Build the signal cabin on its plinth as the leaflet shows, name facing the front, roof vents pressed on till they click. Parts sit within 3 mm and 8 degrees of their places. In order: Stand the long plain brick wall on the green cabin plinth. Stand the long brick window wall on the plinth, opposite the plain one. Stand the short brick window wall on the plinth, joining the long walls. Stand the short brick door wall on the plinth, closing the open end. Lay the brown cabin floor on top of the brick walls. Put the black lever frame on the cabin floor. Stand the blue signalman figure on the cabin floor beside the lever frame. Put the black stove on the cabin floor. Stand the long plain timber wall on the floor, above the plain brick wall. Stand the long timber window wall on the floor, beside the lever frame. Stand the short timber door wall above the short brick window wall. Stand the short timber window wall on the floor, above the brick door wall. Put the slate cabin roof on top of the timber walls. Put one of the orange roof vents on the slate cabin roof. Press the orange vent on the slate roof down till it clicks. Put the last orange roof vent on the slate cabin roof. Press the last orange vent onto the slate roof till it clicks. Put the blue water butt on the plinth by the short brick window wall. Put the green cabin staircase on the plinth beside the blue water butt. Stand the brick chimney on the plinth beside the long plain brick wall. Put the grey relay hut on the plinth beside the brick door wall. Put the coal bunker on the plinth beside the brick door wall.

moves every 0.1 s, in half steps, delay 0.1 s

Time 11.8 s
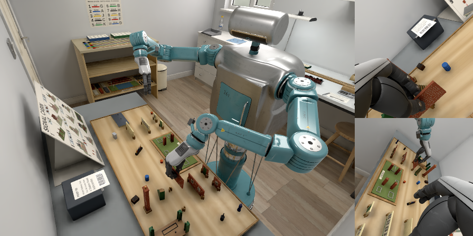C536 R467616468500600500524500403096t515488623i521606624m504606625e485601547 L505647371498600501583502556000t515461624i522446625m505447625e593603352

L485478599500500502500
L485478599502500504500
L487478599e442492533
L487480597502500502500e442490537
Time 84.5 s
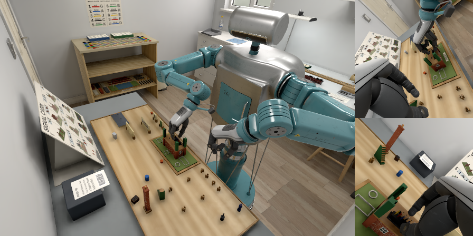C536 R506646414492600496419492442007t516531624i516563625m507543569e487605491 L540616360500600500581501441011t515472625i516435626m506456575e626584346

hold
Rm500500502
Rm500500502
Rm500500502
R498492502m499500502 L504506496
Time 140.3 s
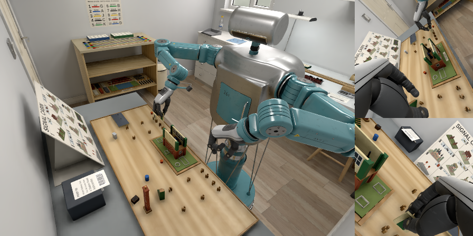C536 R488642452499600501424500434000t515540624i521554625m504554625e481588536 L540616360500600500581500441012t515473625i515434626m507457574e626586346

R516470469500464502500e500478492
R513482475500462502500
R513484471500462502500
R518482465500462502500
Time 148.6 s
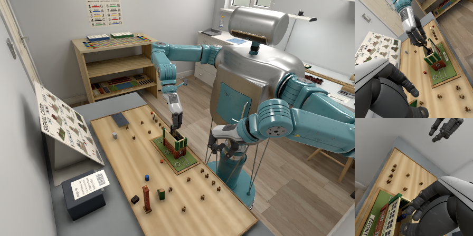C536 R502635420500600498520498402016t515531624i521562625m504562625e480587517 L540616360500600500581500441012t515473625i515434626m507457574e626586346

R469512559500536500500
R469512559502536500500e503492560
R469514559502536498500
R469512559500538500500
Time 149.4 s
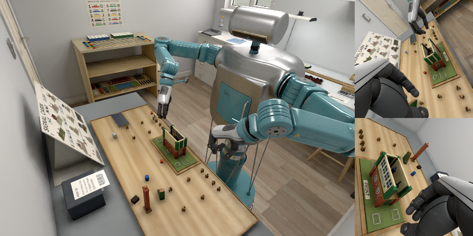C536 R489640445500600499467499406016t515531624i521562625m504562625e482588542 L540616360500600500581500441012t515473625i515434626m507457574e626586346

R469512559500538500500
R469510557502536500500
R471510551502536500500
R476510545502536500500e511498527
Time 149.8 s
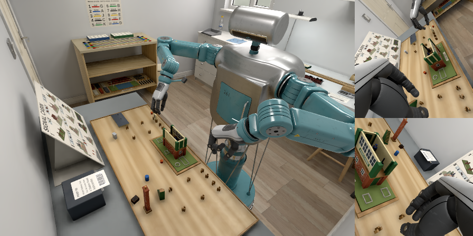C536 R483642457499600499443499418016t515531624i521562625m504562625e486590551 L540616360500600500581500441012t515473625i515434626m507457574e626586346

R480510537502536500500
R482508533500536500500
R480512539500532500500
R476516547502526500500
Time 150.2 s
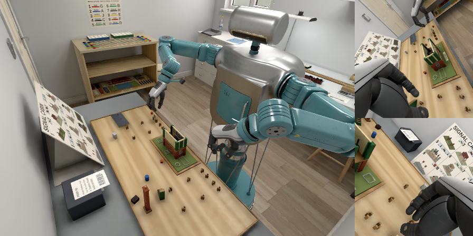C536 R479644465499600499424499435016t515531624i521562625m504562625e488591555 L540616360500600500581500441012t515473625i515434626m507457574e626586346

R478520543502518498500
R482522531
R491516518500504500500
hold
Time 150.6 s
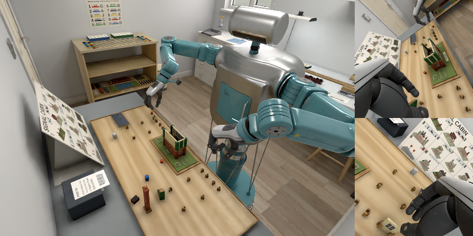C536 R474648473500600500417500444016t515531624i521562625m504562625e490592561 L540616360500600500581500441012t515473625i515434626m507457574e626586346

R500500500
hold
hold
R504510492
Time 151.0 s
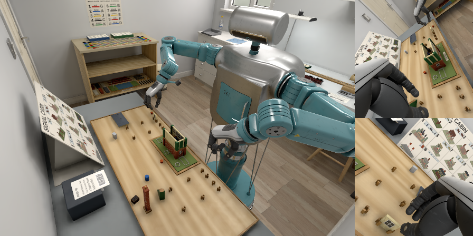C536 R474649473500600500417500445016t515531624i521562625m504562625e490593561 L540616360500600500581500441012t515473625i515434626m507457574e626586346

R509522486
R509536484
R509540486
R506538492
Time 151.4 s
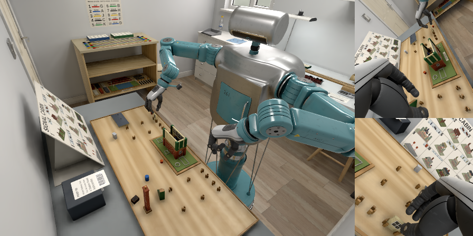C536 R476655471500600500417500445016t515531624i521562625m504562625e488595557 L540616360500600500581500441012t515473625i515434626m507457574e626586346

R502530498
R500518500
hold
hold
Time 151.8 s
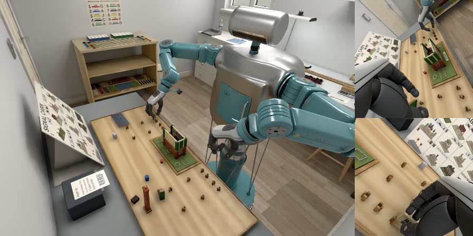C536 R476659470500600500417500445016t515531624i521562625m504562625e488597556 L540616360500600500581500441012t515473625i515434626m507457574e626586346

Rt500503500i500497500m500497500
Rt500505500i500495500m500495500
Rt500505500i500495500m500495500
Rt500505500i500495500m500495500
Rt500505500i500495500m500495500
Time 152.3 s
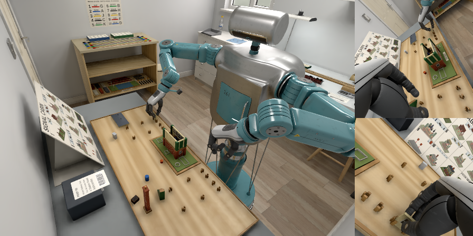C536 R476659470500600500417500445007t515536624i521557626m504557625e488597556 L540616360500600500581500441012t515473625i515434626m507457574e626586346

Rt500505500i500494500m500494500
Rt500502500i500496500m501497500
Rt501504498i500497498m501499498
Rt501509496i500496497m501498497
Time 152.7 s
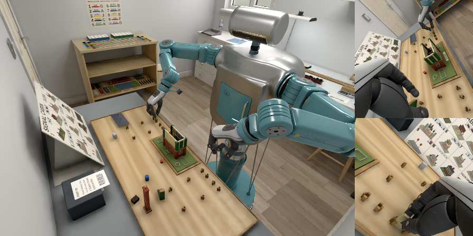C536 R476659470500600500417500445001t515537625i521553626m504554626e488597556 L540616360500600500581500441012t515473625i515434626m507457574e626586346

Rm500498498
Ri499495498m500497499
Rt501507498
R500490500m500496499
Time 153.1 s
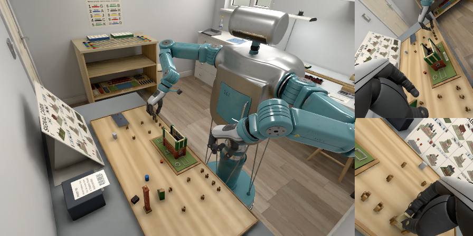C536 R476659470500600500417500445000t515539624i521554625m504554625e488597556 L540616360500600500581500441012t515473625i515434626m507457574e626586346

R500470500e500482502
R505452488500502500500e493474488
R516440467500506500500
R518448457500516500500
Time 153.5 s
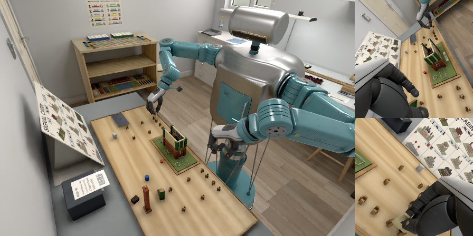C536 R477652469500600500416500446000t515538624i521554625m504553625e486593553 L540616360500600500581500441012t515473625i515434626m507457574e626586346

R514468467498524500500
R509484478498532500500
R509488482498536500500
R511486477498538500500
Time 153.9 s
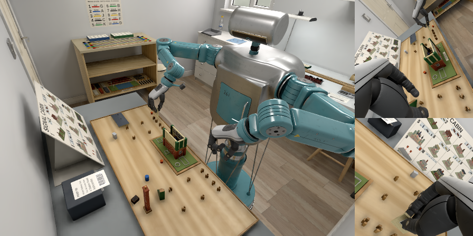C536 R480645462500600499407499462000t515538624i521554625m504553625e482592541 L540616360500600500581500441012t515473625i515434626m507457574e626586346

R513484473498540502500
R516482469498538502500e488490423
R516478465498538502500e492482420
R518476463498538500500e498468416
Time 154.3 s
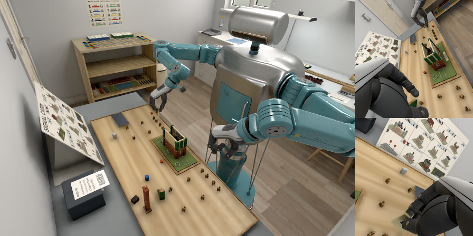C536 R483642456499600497401498490000t515538624i521554625m504553625e480590526 L540616360500600500581500441012t515473625i515434626m507457574e626586346

R518476459498538500500e504452416
R518476457498538502500e512448413
R520476457498540502500e518446417
R520476459498540502500e526444419
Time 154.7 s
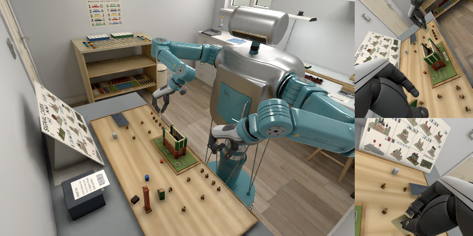C536 R486637448497600496402498518000t515538624i521554625m504553625e482580508 L540616360500600500581500441012t515473625i515434626m507457574e626586346

R520474459498538502500e532446425 Le500496500
R518476459498538502500e536448428
R518478461498538502500e541450434
R516482465498538504500e541462438
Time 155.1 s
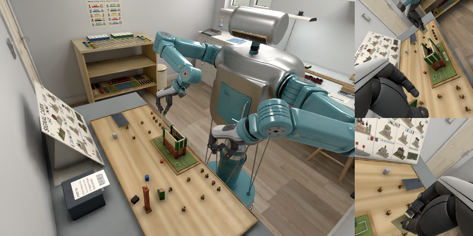C536 R490632439494600496411497545000t515538624i521554625m504553625e489568493 L540616360500600500581500441012t515473625i515434626m507457574e626585346

R513484471498538504500e533484448
R511488475498538502500e526498455
R509490478498538502500
R511490477498534502500
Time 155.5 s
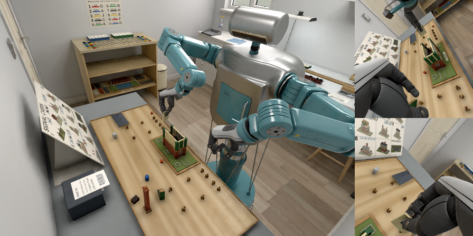C536 R493629433491600496427496568000t515538624i521554625m504553625e496567483 L540616360500600500581500441012t515473625i515434626m507457574e626586346

R515490471500528502500
R516496465500522502500
R514508467500518502500
R509512476500512502500
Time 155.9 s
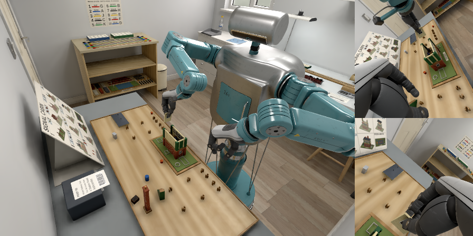C536 R496628427489599498442495581000t515538624i521554625m504553625e501569474 L540616360500600500581500441012t515473625i515434626m507457574e626585346

R505508488
R502502498
hold
R500500500
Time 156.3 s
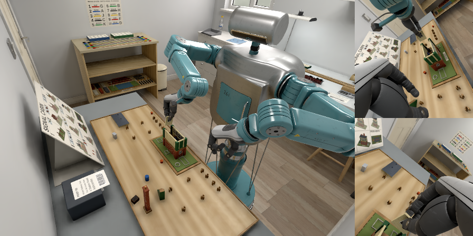C536 R497629425488599498445495583000t515538624i521554625m504553625e502570472 L540616360500600500581500441012t515473625i515434626m507457574e626585346

Rt500508498i500495499
R498504500500496498500
R498506500500494496500
R496508500500492496500
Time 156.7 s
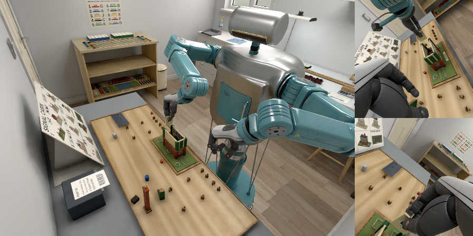C536 R497629425489599498443495582000t515539624i521554626m504553625e502571473 L540616360500600500581500441012t515473625i515434626m507457574e626586346

R498508500500492496500
R498508502e492510506
R500506502e492516504
R500506500e496510502
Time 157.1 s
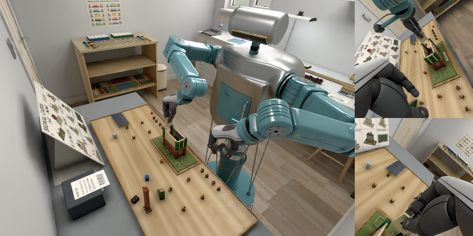C536 R496631425492600498440497580000t515539624i521554626m504553625e500573473 L540616360500600500581500441012t515473625i515434626m507457574e626585346

R500506500
R502506500
R502502502
R500502500504500494500
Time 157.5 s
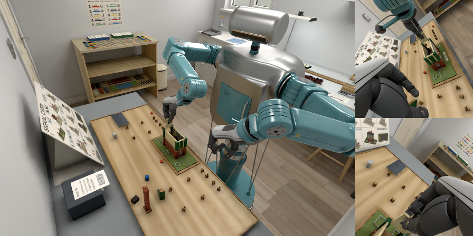C536 R496632425491600498440497580000t515539624i521554626m504553625e500573473 L540616360500600500581500441012t515473625i515434626m507457574e626585346

R494504496507500488500
R492508494507500486500
R494510496506500490500
R496506498e504502494
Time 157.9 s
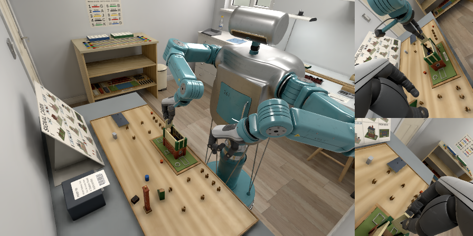C536 R496633424499600502440498580000t515539624i521554626m504553625e501575472 L540616360500600500581500441012t515473625i515434626m507457574e626585346

Re504494498
R500500500
hold
hold
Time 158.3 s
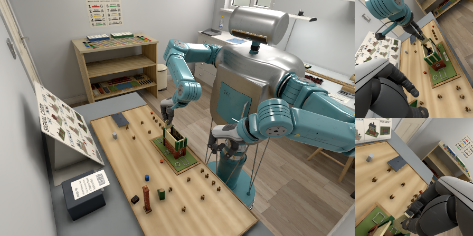C536 R496634424500600503440497580000t515539624i521554626m504553625e501574472 L540616360500600500581500441012t515473625i515434626m507457574e626585346

R500514500500502502500
R502528500500502504500
R504538500498502506500e494534496
R502540502498504506500
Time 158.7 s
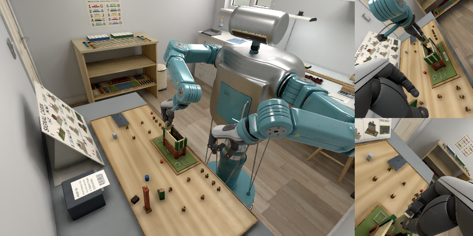C536 R496638424498600503441496580000t515539624i521554626m504553625e501578471 L540616360500600500581500441012t515473625i515434626m507457574e626585346

R502534502
R502524500500500502500
R502512500
R500504500
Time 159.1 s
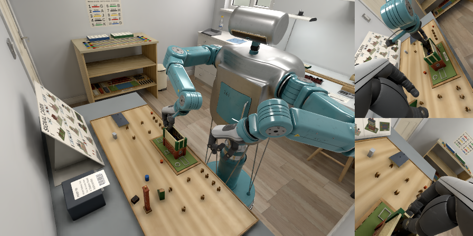C536 R496644424496600502442495581000t515539624i521554626m504553625e500582471 L540616360500600500581500441012t515473625i515434626m507457574e626585346

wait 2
Rt500504499i500497499m500499499
Rt500499500i500499500m500499500
Ri500501500m500501500
Rt500498500i500502500m500502500
Rt500498500i500503500m500503500
Rt500497500i500503500m500503500
